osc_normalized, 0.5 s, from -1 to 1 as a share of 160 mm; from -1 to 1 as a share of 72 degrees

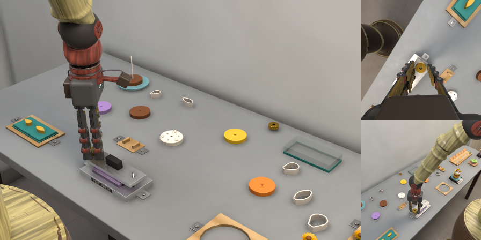R 440 225 64, 0 0 -100, 75 66 0, 37. Base. Camera -143 -642 737, 60 61 -51, 70 -71 -3

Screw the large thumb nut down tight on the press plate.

[0.000, 0.001, 0.003, -0.002, 0.003, 0.431, 0.61, 0.000, 0.000, 0.000]
